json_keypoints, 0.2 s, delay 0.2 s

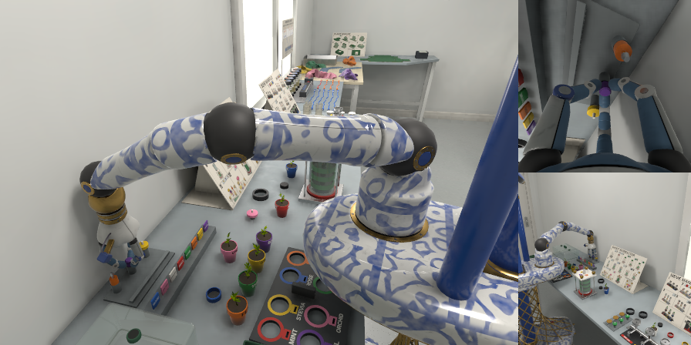R 619 252 46, 7 -7 -100, 100 2 7, 13, tips 0 -14 146, 13 8 146, -12 7 146. Base. Camera 60 607 602, 40 -78 -48, -89 -45 -2
{"arm": {"points": [610.4, 260.6, 165.4, 602.2, 251.5, 44.9, 635.0, 252.3, 47.1], "thumb": [0.0, -13.8, 146.4], "index": [13.2, 7.7, 146.3], "middle": [-12.4, 7.1, 146.1]}, "base": [0.0, 0.0, 0.000]}

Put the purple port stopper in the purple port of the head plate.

{"arm": {"points": [610.5, 259.9, 177.6, 608.8, 251.0, 57.6, 628.7, 251.5, 58.9], "thumb": [0.0, -4.6, 142.1], "index": [2.0, 1.2, 140.4], "middle": [-3.0, 1.7, 140.9]}}
